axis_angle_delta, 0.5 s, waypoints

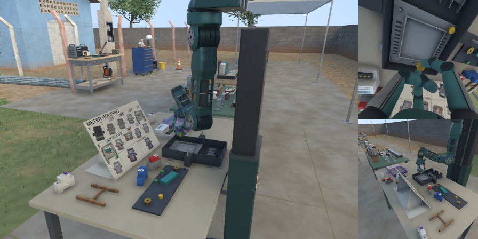R 255 -224 108, 4 17 -99, 19 97 17, 25, tips 0 29 106, 13 8 150, -16 9 151. Base. Camera -185 959 646, 34 -88 -34, -93 -36 0

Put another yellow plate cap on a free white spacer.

position: -9.1 -6.9 -3.5; rotation: -0.03 0.03 -1.00 17.3; gripper: 1.0; thumb: 0.0 0.0 -0.1; index: -1.1 -0.6 -0.6; middle: 1.2 -0.7 -0.7
base: 0.0 0.0 0.0
